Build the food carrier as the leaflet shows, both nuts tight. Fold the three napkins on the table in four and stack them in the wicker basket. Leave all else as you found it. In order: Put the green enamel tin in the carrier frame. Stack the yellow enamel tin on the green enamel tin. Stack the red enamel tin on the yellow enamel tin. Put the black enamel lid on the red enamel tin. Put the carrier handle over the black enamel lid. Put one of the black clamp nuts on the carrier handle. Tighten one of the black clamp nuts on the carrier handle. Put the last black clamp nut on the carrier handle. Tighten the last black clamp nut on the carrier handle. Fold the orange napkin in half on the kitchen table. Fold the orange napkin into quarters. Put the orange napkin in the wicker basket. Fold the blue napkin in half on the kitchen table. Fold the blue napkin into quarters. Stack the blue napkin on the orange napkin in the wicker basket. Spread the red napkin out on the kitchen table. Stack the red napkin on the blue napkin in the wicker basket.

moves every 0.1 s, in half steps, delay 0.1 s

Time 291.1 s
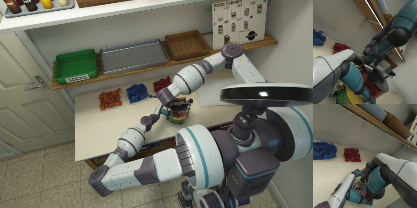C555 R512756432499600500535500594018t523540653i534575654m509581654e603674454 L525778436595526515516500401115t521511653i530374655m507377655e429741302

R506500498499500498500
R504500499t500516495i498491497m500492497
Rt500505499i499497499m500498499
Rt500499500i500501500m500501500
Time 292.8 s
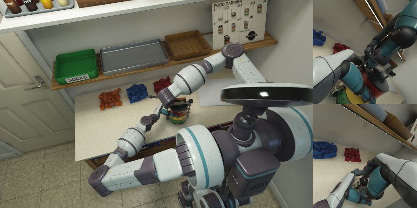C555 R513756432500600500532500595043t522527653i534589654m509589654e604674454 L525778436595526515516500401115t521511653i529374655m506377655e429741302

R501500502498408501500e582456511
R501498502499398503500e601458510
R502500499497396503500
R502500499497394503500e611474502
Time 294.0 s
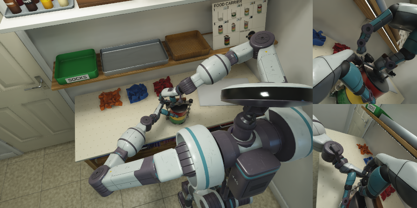C555 R513756431500600500412500548042t522527653i534589654m509589654e638659455 L525778436595526515516500401115t521511653i529374655m506377655e429741302

hold
Rt500504500i500497500m500496500
Rt500503500i500497500m500496500
Rt500503500i500497500m500496500
Rt499503500i500497500m500496500
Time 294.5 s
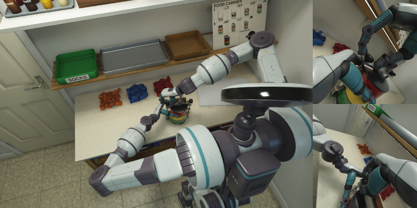C555 R513756431500600500412500547032t522532653i534585654m509583654e638659455 L525778436595526515516500401115t521511653i529374655m506377655e429741302

Rt499503500i500497500m500501500
Rt500503500i500497500
Rt500503500i500497500
Rt500503500i500497500
Rt500503500i500497500
Rt500499500i500497500
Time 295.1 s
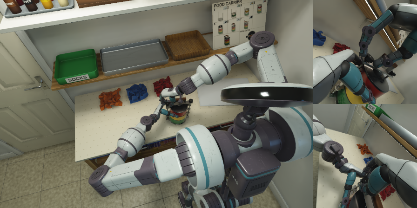C555 R513756431500600500412500547025t521537653i534580654m509584654e638659455 L525778436595526515516500401115t521511653i529374655m506377655e429741302

Ri500497500
Ri500497500
Ri500497500
Ri500496500
Ri500501500
Rt501508498i499498499m500497499
Rt501512497i499496498m499495498
R501500502500504500500i499496499
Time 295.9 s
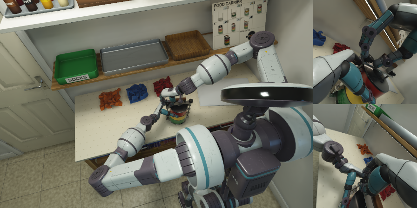C555 R513756431500600500412500547022t522538653i533576654m509583654e638659455 L525778436595526515516500401115t521511653i529374655m506377655e429741302

R501500502500516500500t501510498i499495499m500495499
R499500503500530500500t501512497i499494499m500494499
R498502501500538500500t501515496i499492498m500493498e474514503
R500502500502540499500
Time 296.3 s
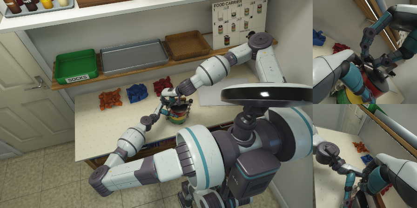C555 R513756432500600500420500560020t522539653i534575654m509582654e636661456 L525778436595526515515500401115t521511653i529374655m506377655e429741302

R500502500502540499500t501518495i498491497m500491497 Lt499472504i500509502
R501502502499540498500i498490497
R501500502499538498500t501519494m500490497e462506501
R503500501501538497500t502521493i498488496m499489496
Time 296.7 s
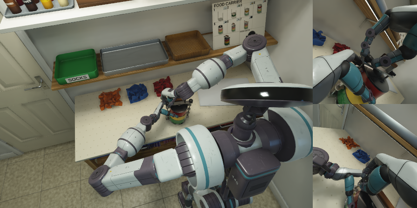C555 R513756432499600499438500578019t522540653i534575654m509582654e630665456 L525778436595526515515500401115t521511653i530374655m506377655e429741302

R503502501502538499500t502523492i498487496m499488496
R503502501502538499500e459508498
R503500501501538497500
R503500501501540497500
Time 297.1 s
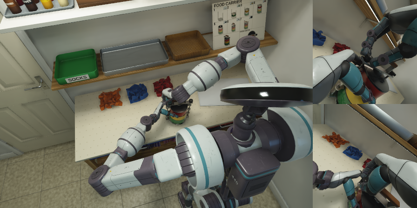C555 R513756432499600500465500594018t522540653i534575655m509581654e622666456 L525778436595526515515500401115t521510653i530374655m506377655e429741302

R502502499501540497500e456512497
R504502499501538497500
R504500499499538498500
R504500501499538498500e464514496
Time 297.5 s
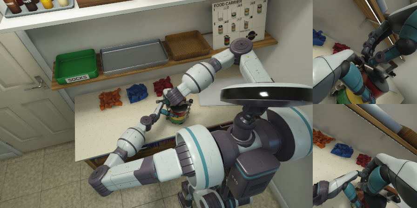C555 R512756432499600500490499599018t522540653i534575655m509581654e614669455 L525778436596526515515500401114t521510653i530374655m506377655e429741302

R504502499499538498500
R504502499501540497500
R504502499499540498500e468518493
R504500499499534498500
